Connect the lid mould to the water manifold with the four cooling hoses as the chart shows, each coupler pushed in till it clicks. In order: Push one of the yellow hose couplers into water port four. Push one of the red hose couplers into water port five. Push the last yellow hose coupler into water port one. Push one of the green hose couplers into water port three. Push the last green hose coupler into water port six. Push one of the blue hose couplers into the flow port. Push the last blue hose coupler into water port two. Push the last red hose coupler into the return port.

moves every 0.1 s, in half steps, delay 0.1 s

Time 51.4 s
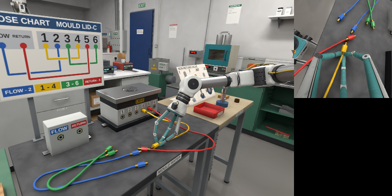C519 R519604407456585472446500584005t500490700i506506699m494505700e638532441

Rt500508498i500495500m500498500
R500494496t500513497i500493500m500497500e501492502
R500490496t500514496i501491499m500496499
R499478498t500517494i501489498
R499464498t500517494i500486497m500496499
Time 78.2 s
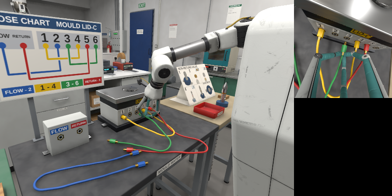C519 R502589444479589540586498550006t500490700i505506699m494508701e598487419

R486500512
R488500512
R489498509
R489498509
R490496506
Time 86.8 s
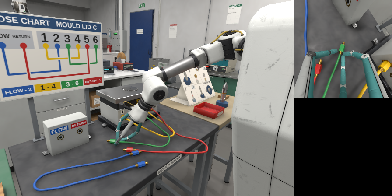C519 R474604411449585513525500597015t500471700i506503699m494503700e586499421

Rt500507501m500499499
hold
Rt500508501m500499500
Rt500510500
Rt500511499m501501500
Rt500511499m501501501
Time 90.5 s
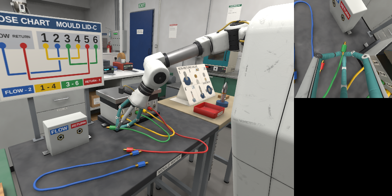C519 R474588411449585513525500597006t500490700i506506700m495508700e590491420

R534458499501530497500
R550446505500540496500
R562442513500546496500
R575444530500548496500e551462488
R585452543500548496500e559470486
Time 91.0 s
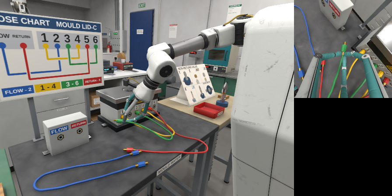C519 R483580413454586524546500589006t500490700i506506700m495508700e595485419

R593464557498544496500e574482485
R595474569498540496500e583498485
R598486581498534496500e593508483
R599494589499530498500e591514480
R596504592501528497500e589522480
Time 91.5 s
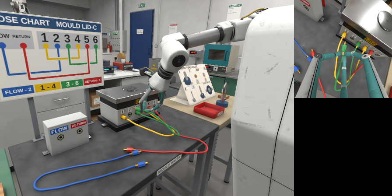C519 R503573426465587536571499571006t500490700i506506700m495508700e610481416

R590510593501526497500e577526481
R583522591500524496500e561532486
R574532591501522497500e551532488
R562542587499518498500e534530493
R549548582499514498500
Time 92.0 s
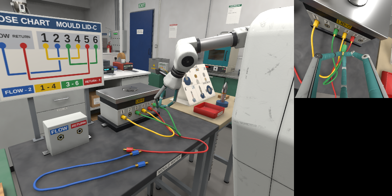C519 R520575445473587541582499557006t500490700i506506700m495508700e625486413

R532546573499510498500
R520542563502508499500
R509532548
R502524536
R495512524502502499500
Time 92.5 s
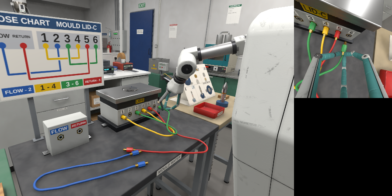C519 R529586462478588542587498549006t500490700i506506700m495508700e626491413

R493506514
R493500505
hold
hold
hold
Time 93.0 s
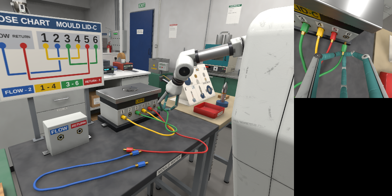C519 R528588467478588543588498548006t500490700i506506700m495508700e624492414

hold
R496498500501498502500
R493498503502496504500
R490500508502496506500
R488502512504496505500
R486502512504498505500
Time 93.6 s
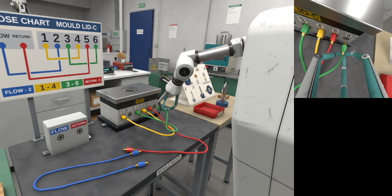C519 R527589468476587544587499550006t500490700i506506700m495508700e624492414

R485500511
R487498510501498502500
R489496509
R490496508
R492496506
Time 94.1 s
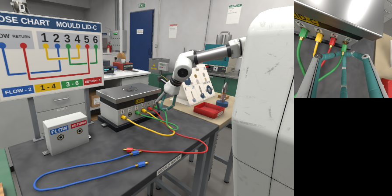C519 R525589471474586544586500551006t500490700i506506700m495508700e623493415

Rt500507498i500495499
Rt500510498i500492499
Rt500512497i500489498
Rt500514496i500486498
Rt500515495i499485498
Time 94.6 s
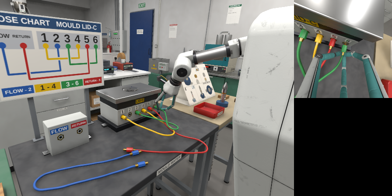C519 R524589472474586544586500551006t500490701i505507700m494508700e622493416

Rt500517494i498484497
R494496502
R490496506
R488496512
R483494516
